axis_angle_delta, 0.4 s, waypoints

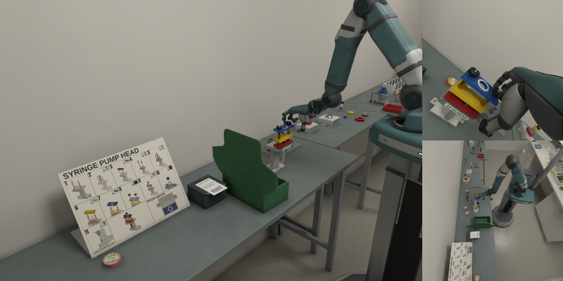R 174 -464 228, 5 -30 -95, 20 -93 31, 42, tips 15 9 116, 17 88 117, 6 43 74. Base. Camera 1110 591 763, -41 -82 -39, -89 46 -4

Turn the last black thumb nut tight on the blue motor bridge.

position: -1.0 0.1 0.1; rotation: -0.19 -0.38 -0.91 1.7; gripper: 2.7; thumb: -0.1 0.0 0.0; index: -0.6 -0.8 -0.2; middle: 0.0 0.0 0.0
base: 0.0 0.0 0.0
